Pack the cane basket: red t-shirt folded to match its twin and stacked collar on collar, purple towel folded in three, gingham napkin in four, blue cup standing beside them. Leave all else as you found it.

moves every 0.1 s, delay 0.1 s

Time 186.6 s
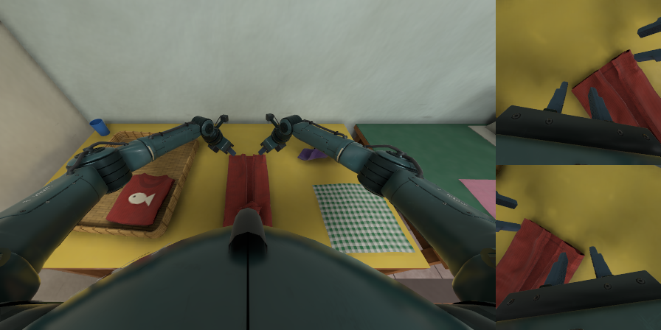C550 R515636387467588533571500571042e570570305 L475636387533588533570500429043e422568306 E500550

R498515499 L500515500
R499505500
L500500500
hold
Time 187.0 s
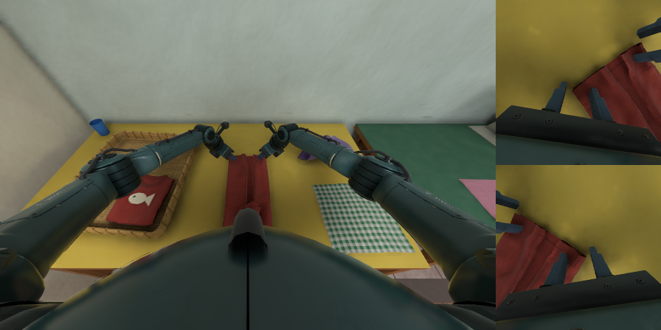C550 R514642387467588533571500571042e567572305 L475643387533588533570500429043e425571305 E500550

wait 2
L500501500
R500502500 L500502500
R500503500 L500503500
R500504500 L500503500
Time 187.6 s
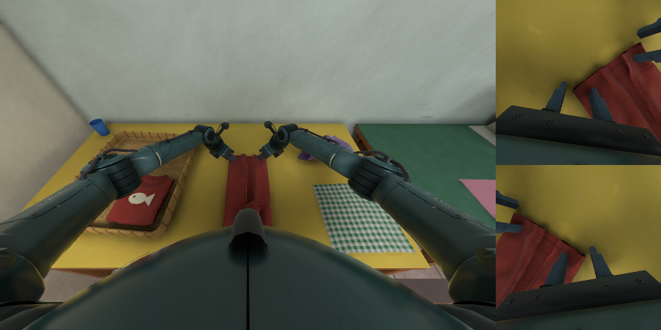C550 R514643386467588533571500571042e566572305 L475643387533588533570500429043e425571305 E500550

R499503499500500500492 L501503499500500500491
R498502498 L502503498
R498501497500500500488 L503503497500500500483
R498502497 L502503497
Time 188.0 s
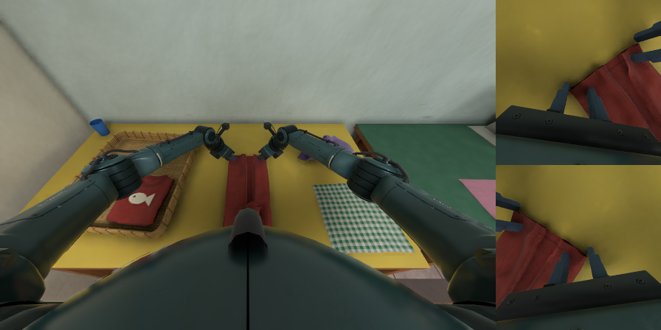C550 R514644386467588533571500571026e566573304 L476644386534588533570499429026e425571305 E500550

R497502497500500500492 L502503497500500501492
R496503497 L503503496
R498504498500500499491 L502504497500500501491
R497504497 L503504496
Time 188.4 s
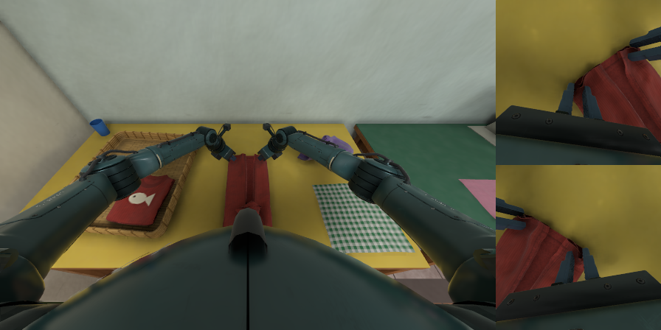C550 R513644385466588534571500571014e567574304 L477644385534588533570500429014e425571305 E500550

R497504497499500500495 L502504497500500500495
R497504496499500500500 L502505496
R497504497 L501505497
hold
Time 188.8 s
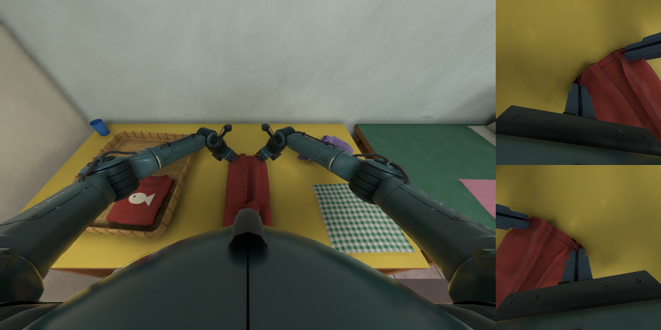C550 R511644384467588534571500571003e567574304 L478644384534588534570500429004e424572304 E500550

R499505499
R500505499499500500490 L500505498499500501490
hold
hold
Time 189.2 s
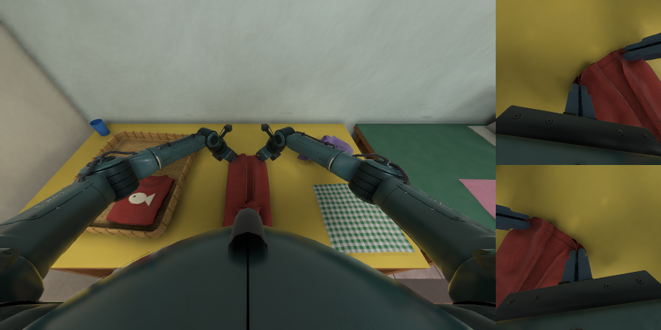C550 R511644384467588534571500570003e567574304 L478644384533588534570500429003e424572304 E500550

R500492497501496499500 L500492497500504501500
R500479496502491498500 L500479495501509501500
R500469494503489498500 L499470494503511501500
R499468491503489499500 L499469491503511501500
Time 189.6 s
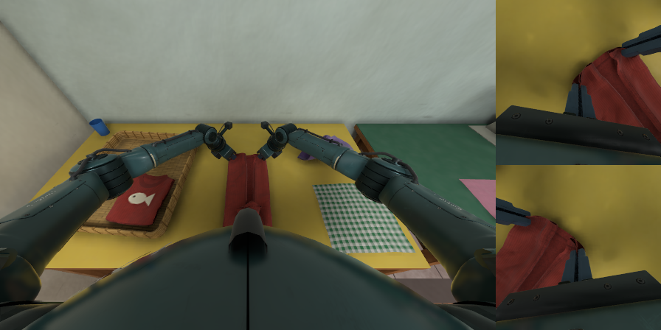C550 R511638382465588533565497576003e570573304 L478638382535588532564502423003e421570304 E500550

R500470487502489499500 L499470487503510502500
R500471485502489499500 L500471485502510502500
R500472482503489499500 L500473481502511501500
R500474479503489499500 L500474479503511501500e479487496
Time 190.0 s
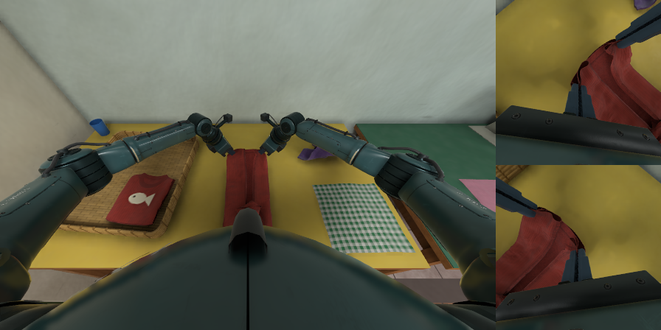C550 R511624375461587530550492586003e582568303 L478624375538588529550507414003e410565303 E500550

R500475476502489498500 L500475476503511501500
R500477474502490498500e520489495 L500477474502511501500
R500479472503490499500e521490494 L499479471502511501500
R500482470503489499500 L500481469503511502500
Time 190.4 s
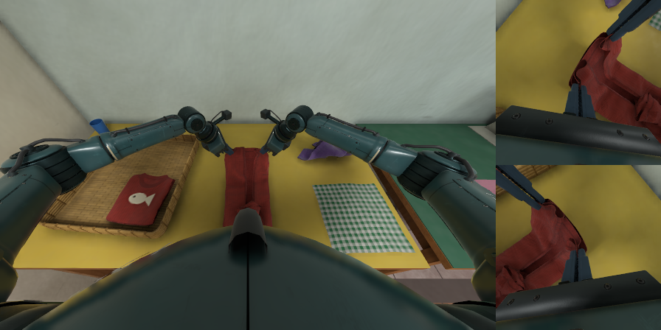C550 R511614365459587528537488592003e591564300 L478613365541587527536512407003e401560300 E500550

R500484467502489499500 L500484467503510502500
R500485466502489499500 L500486467502510501500
R500488465502489498500 L499488465502511501500
R500491464502489498500 L500490463502511501500
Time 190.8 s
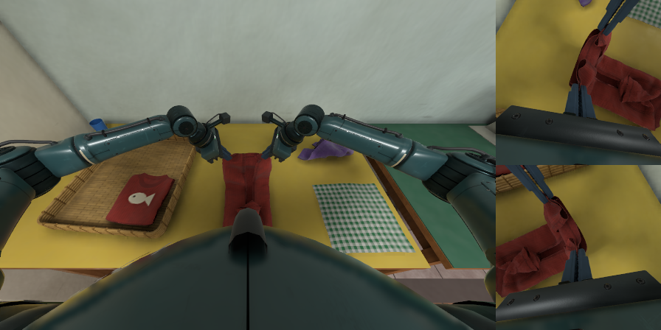C550 R511607350457587525521483596003e598561296 L478607350543587524521516404003e393557295 E500550

R500494463502489499500 L500493463503511501500
R500496463503489499500 L500496463503511501500e486494489
R500498463503489498500 L500499462502511502500
R500501463502489498500 L500500462502511501500
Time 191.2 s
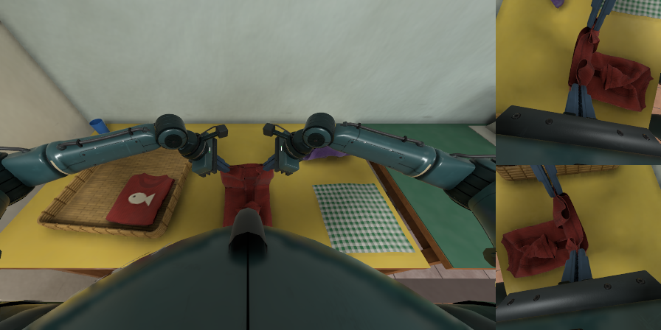C550 R511605334455587521505479598003e604561291 L479605334545587521505521402003e387555290 E500550

R500504463502489499500 L500503462502511501500
R501506463503490499500 L500506464503510501500
R501509464503490498500 L500509464503510501500
R500512466502489498500e508502491 L500511465503511501500
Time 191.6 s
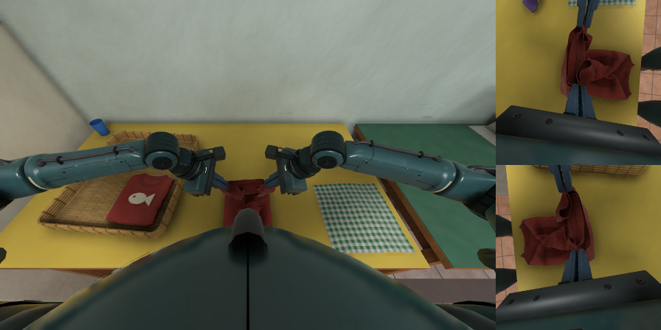C550 R512607318454587518490475596003e609562286 L479607318547587517490525404003e382557285 E500550

R500514468502489499500e506502491 L500514467502511502500
R500516469502489499500e506504491 L500516470502511502500
R500518471503489498500 L500518471502511501500
R500520473503489498500 L500519473503510501500
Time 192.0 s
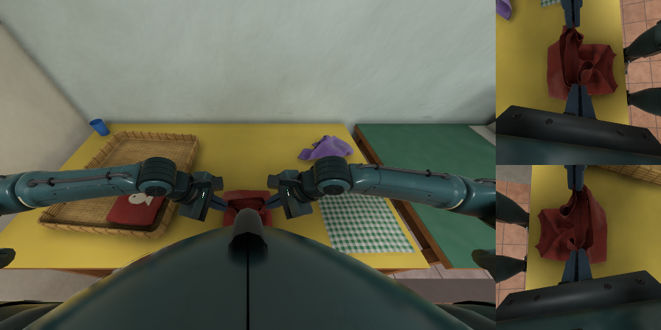C550 R512613307453587514476472593003e611563283 L479613307547587513475527407003e381558282 E500550

R500522475503489499500 L500521475503510501500
R500524478502490499500 L501524478503510501500
R500526481502490499500 L501526481503511501500
R500527484503489498500 L500527484503511501500
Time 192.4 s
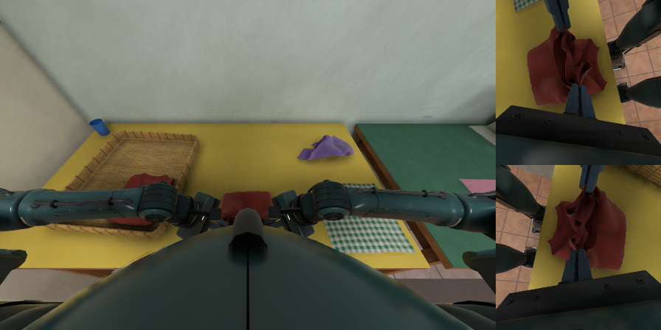C550 R512622296453588510461469587003e612566280 L479623296547588510461531413003e380563279 E500550

R501529487503489498500 L500527487503510501500
R500529490503490499500 L500529489503510502500
R500530493503490499500 L500530492502510502500
R500528495502490499500 L500528496502510501500e507506504
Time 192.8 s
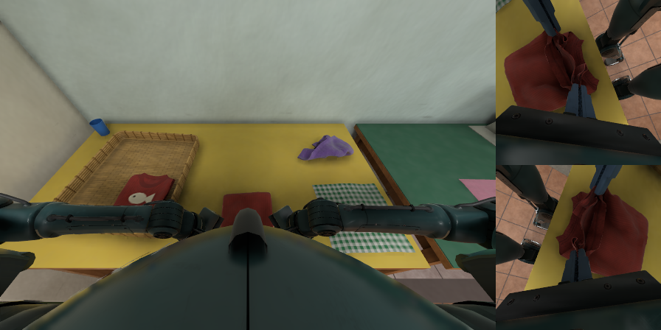C550 R512635291453588506448467579003e611571278 L479635291546589506447533422003e382567277 E500550

R500517498502493499500 L500517499502506500500e505502504
R500506500 L500506500
R500501500
hold
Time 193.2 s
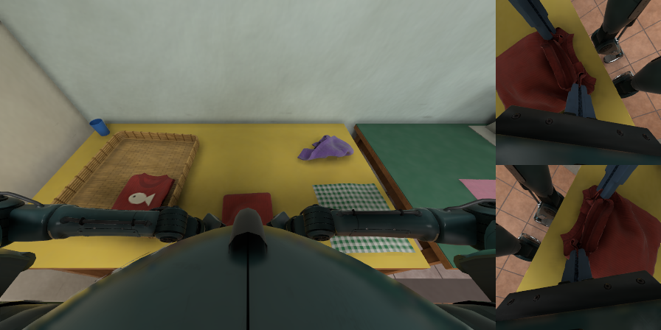C550 R512641290454588505441465573003e609573278 L479641290546589504442534426003e383569278 E500550

R500500500
hold
R500500500500500500510 L500500500500500501510
R500500500500500500506 L500500500500500500506
R500500499500500500507 L500500500500500500507
hold
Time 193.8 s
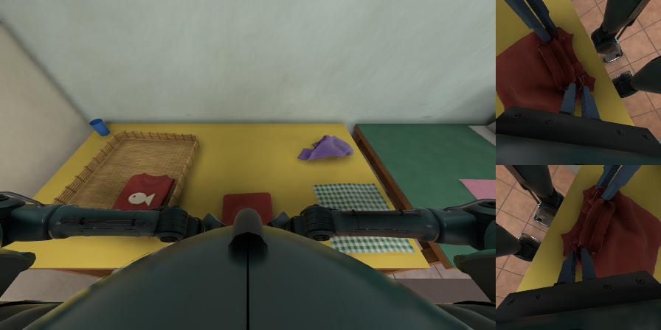C550 R512641290454588505441465573008e609573277 L479641290546589504442534426008e383569278 E500550

R501499499 L500500499
hold
R500500500
hold
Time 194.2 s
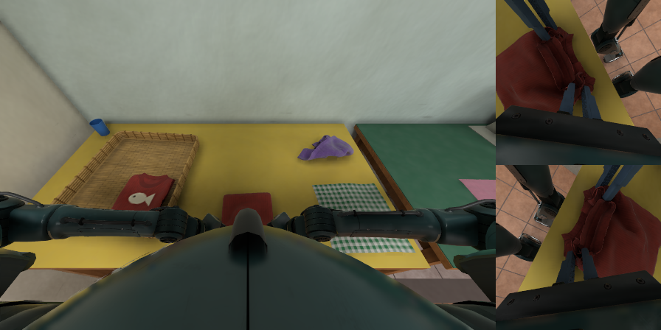C550 R512641290454588505441465573015e610573277 L479641290546589504442534426015e383569278 E500550

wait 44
R500500500500500500507 L500500500500500500507
hold
L500499499
hold
R501498499 L499498500
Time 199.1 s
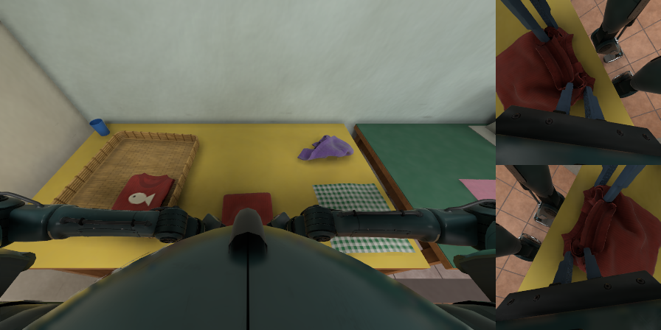C550 R512641290454588505441465573022e609573277 L479641290546589504442534426022e383569278 E500550

R504490498 L496490499
R507481498500500500505 L493481498500501500504
R509476498 L491476498
R509476500499501500507 L491477499500499500504
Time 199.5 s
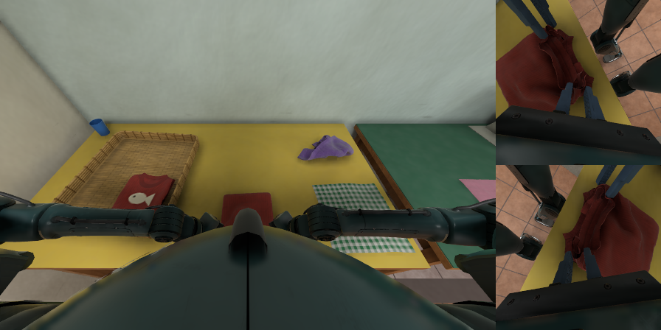C550 R514635289454588505441465573027e613569276 L477635289546589504441534426026e380565277 E500550

R506480507497507498500 L493481507498494502500
R504485514495512496504 L496485515495488504503
R502488518494514496500 L498487519494486504500
R503488519494515496503 L497488519494486505503
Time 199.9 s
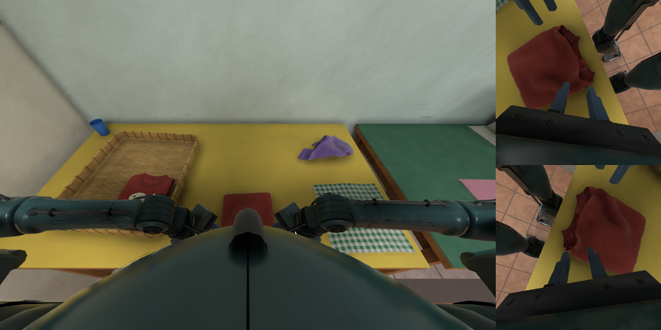C550 R517627293457590506449471581033e613566278 L474627293542590505450528418033e379561278 E500550

R503487518494515496500 L497488518494485505500
R502487519494515495503 L497488518494485505504
R502487519494515495500 L497488519494486505500
R502487519494515496504 L497488519494486504503
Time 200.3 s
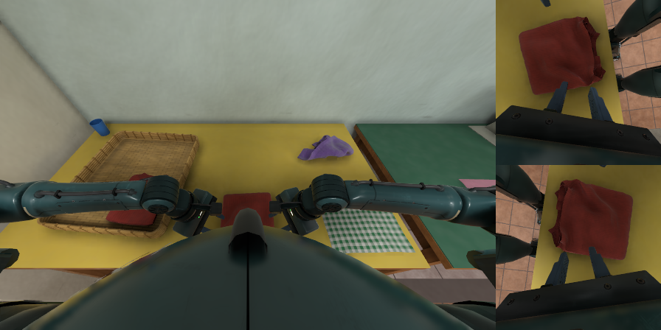C550 R518623300464593506465481592039e611565282 L473623300536593506465519408040e381560282 E500550

R503487518494515496500 L497488519494485504500
R503488518494515495503e492492514 L497488519494485505503
R503487518495515495500 L497488518494486505500
R503487517495514496503 L497487518495486505503
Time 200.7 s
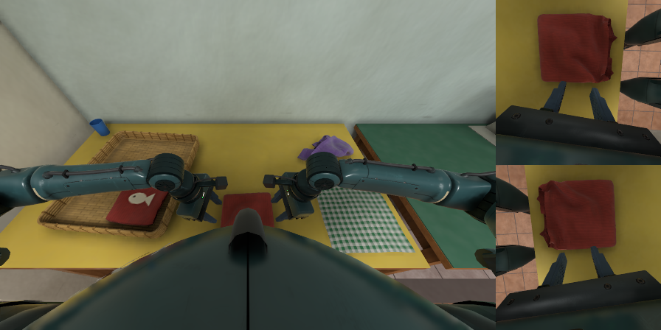C550 R519617309472596505489492599046e607561289 L472617309528596504487508401046e385557288 E500550

R503487517494514496500 L498487518495485505500
R502488517494514496500 L498488517495486504500
R501493511496509497500 L498493510496492502500
hold
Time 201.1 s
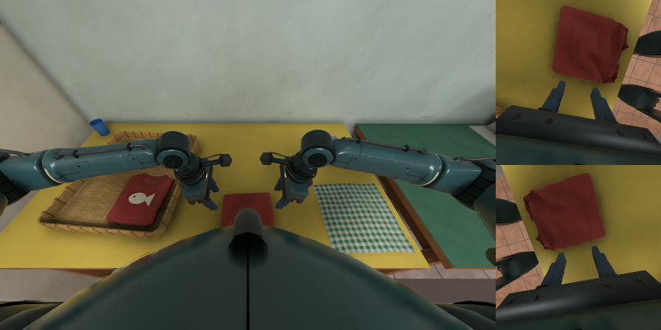C550 R520612315478598502507499600049e604560292 L471612315521598502506501400049e388555292 E500550

L500500500
hold
hold
hold
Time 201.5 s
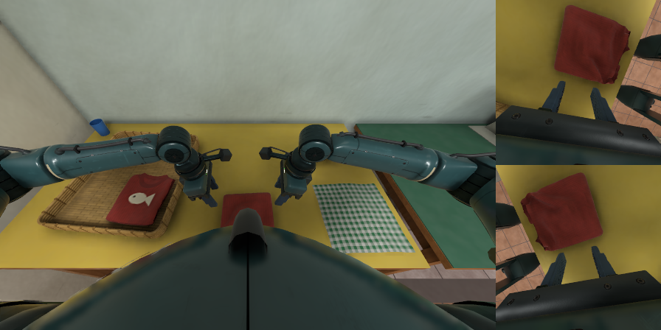C550 R520611316479598501510501600049e603559293 L471611316521598501508499400049e388555292 E500550

R495513510501498501500 L506513511501501499500
R489526521501495503497 L512526521501501498497
R487532526500494503500 L514532526500502497500
R487530527500494503500 L514530526501502497500e517512509
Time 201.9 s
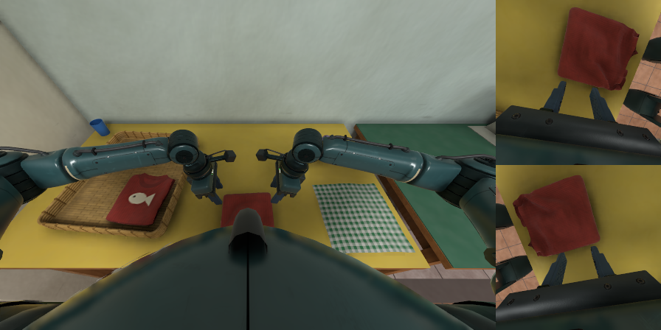C550 R516620323476597500504500600046e599563295 L474620323523597501506499400046e393559294 E500550

R487530525501494503500 L514530525501502497500e519512509
R488530524501495503500 L513530524501502497500e518513507
R492529515501497502500 L508529515
R497527506 L503527505
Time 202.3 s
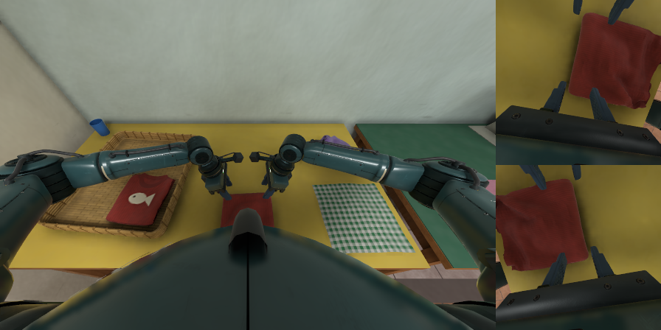C550 R512633332473596499497500600046e592569297 L479633333527596501503500400046e400565297 E500550

R500525500 L501526500
R500523499 L501524500
R500515500 L500515500
R500505501
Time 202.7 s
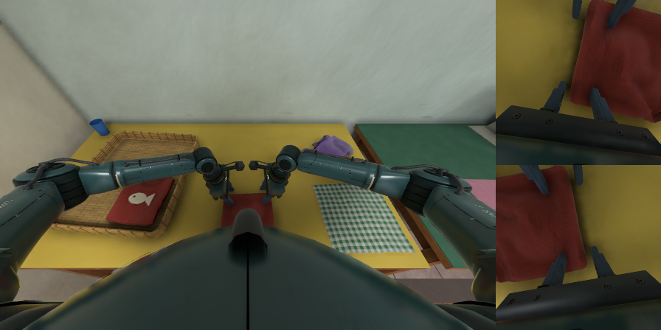C550 R511642332473596499497500600046e590573296 L479642333527596501504500400046e402569296 E500550

hold
hold
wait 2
R500501500 L500501500
R500502500 L500502500
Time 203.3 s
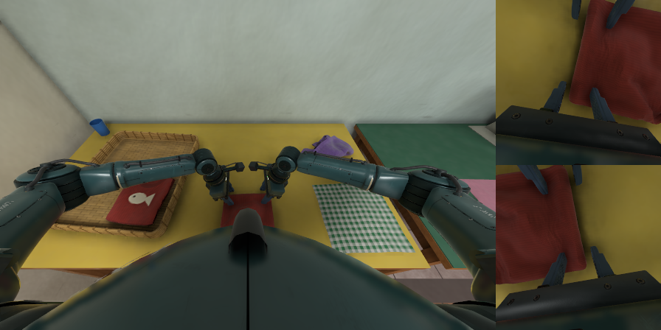C550 R512642333473596500497500600046e590573296 L479642333527596501504500400046e402569296 E500550

R500503500 L500503500
R500504500 L500504500
R500504500500500500491 L500504500500500500491
R500503498 L500503498
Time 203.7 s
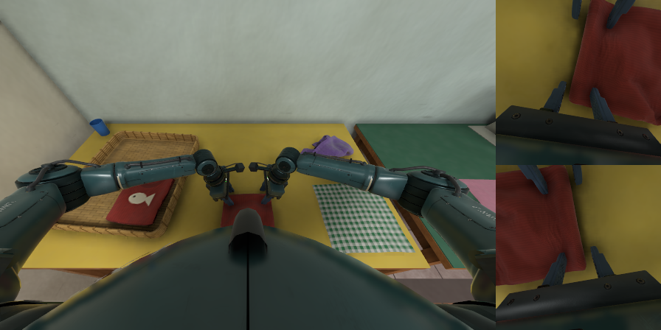C550 R511643333473596499497500600043e589573296 L479643333527596501504500400042e402570296 E500550

R500502496500500500484 L500503497500500500485
R500502496 L499503496
R500502496500500500490 L499503496501500500490
R501503495 L499503495
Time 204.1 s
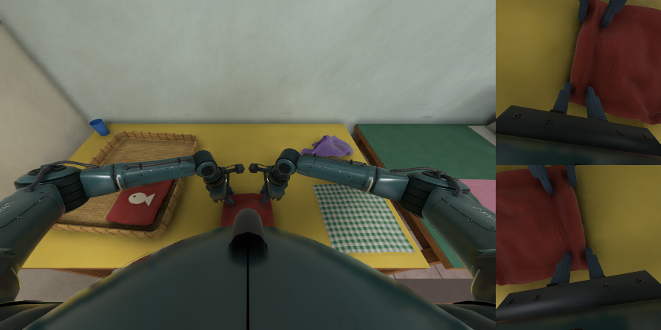C550 R511643331472596499497500600020e590574295 L479643331527596501503500400020e402570296 E500550

R501504495500500500490 L499503496500500500490
R501504495 L499504495
R501504495500500500494 L499504495500500500494
R501504494500500500494 L499504494500500501494
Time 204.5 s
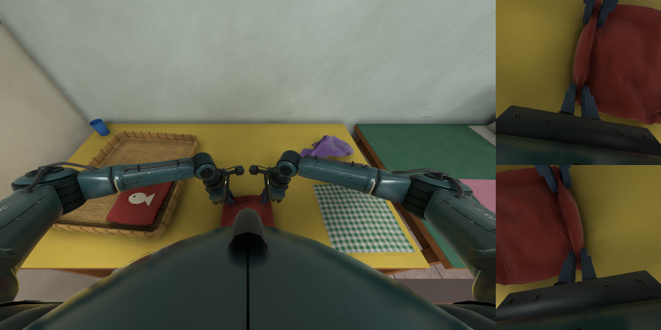C550 R511643329472596500497499600008e591574294 L480643330528596502503501400008e401570295 E500550

R500504494 L498504494
L498504495
R500504497
L499505498
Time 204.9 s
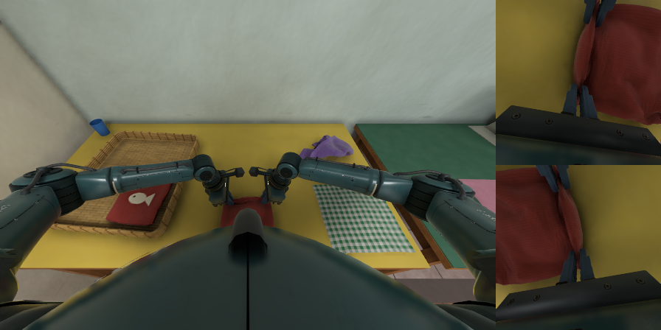C550 R511643328472596500497499600008e592574294 L479643328527596502503501400008e400570295 E500550

hold
R501505498
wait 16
R501492495499500499500 L499492494
R501479493 L498479491498501500500
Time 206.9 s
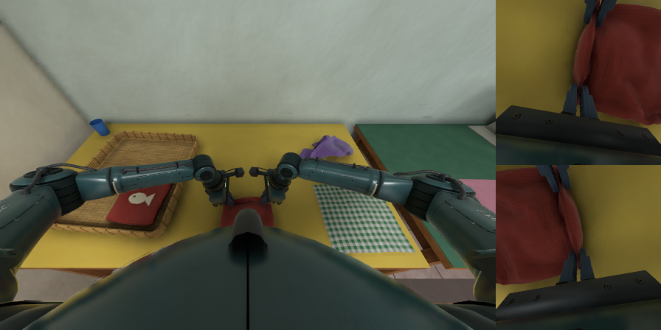C550 R511643328472596500497499600008e592574294 L479643328527596502503501400008e400570295 E500550

R500470493499501499500 L499471491
R500469493 L499470492499501500500
R500473491499501499500 L499473490
R500476489 L499475490
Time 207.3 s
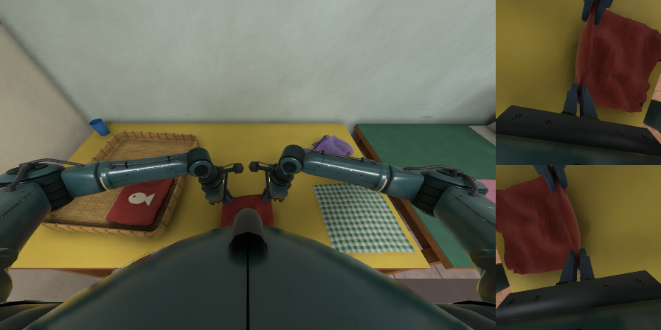C550 R511631324473596499498500600007e595569295 L479631324528596500502499400007e396565294 E500550

R500477488500501500500 L499477488500501500500
R500476488 L499477489
R500477488 L499477489
R501478488 L500477489
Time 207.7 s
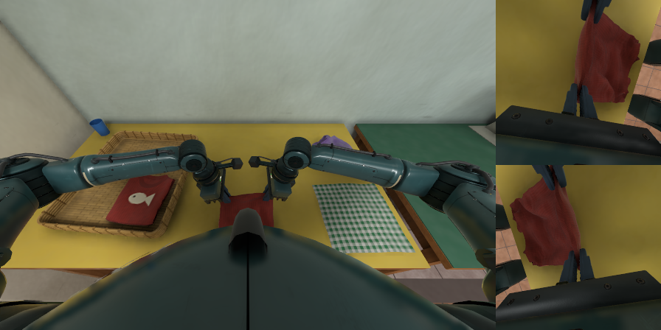C550 R511622320473596500499500600007e597567295 L479622320528596500501500400007e394562294 E500550

R501477488499501500500 L500477488499501501500
R500477488 L499478488e496488502
R500476490 L499476490500501500500e496486502
R500474491 L499475492
